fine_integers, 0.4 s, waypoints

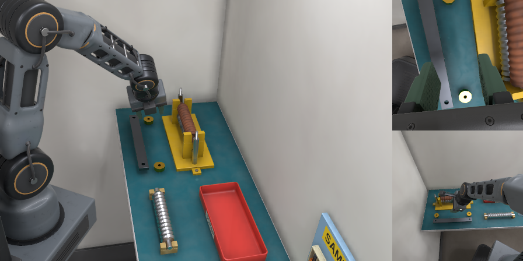R 460 -122 146, 46 11 -88, 53 -83 18, 49. Camera -534 -579 898, 76 24 -60, 35 -94 6
46017,-12160,14604,28712,9083,7609,4877

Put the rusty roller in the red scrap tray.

50438,-20183,14924,27315,8982,7056,4877
